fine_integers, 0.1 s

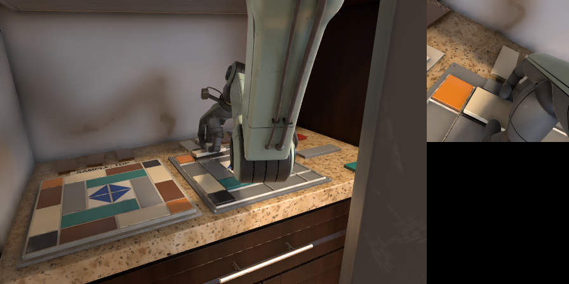R 651 -127 25, -13 21 -97, 99 3 -13, 26, tips 22 25 130, 22 85 131, 8 54 77, -14 51 68. Base. Camera -129 171 341, 88 -36 -32, -39 -92 -3
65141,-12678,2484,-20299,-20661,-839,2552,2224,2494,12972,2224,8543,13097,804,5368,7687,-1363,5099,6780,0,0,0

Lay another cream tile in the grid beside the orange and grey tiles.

65156,-12687,1843,-20325,-20663,-854,1035,2228,3453,12646,2399,7412,12683,803,5381,7734,-1365,5091,6829,0,0,0
